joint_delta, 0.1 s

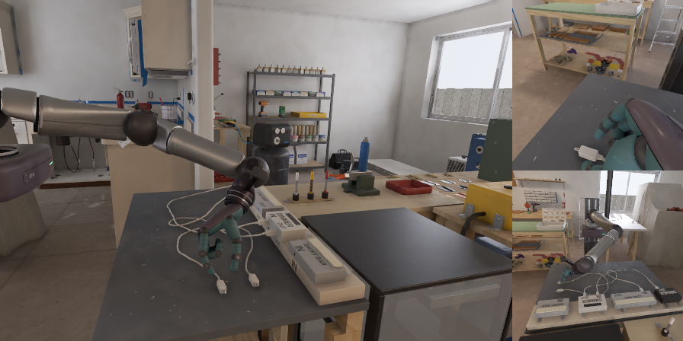R joints -20 99 -79 58 -136 -86 -25, 547 -242 42, 5 -57 -82, -100 -9 0, 18, tips 15 24 124, 15 71 125, 6 44 74, -10 40 66, -22 39 60. Torso joints 790. Base. Camera 449 -810 394, 27 93 -25, 96 -27 3

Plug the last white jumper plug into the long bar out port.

R504521510493510513515495t500504500i500497500m500500500l500500500 B500500500
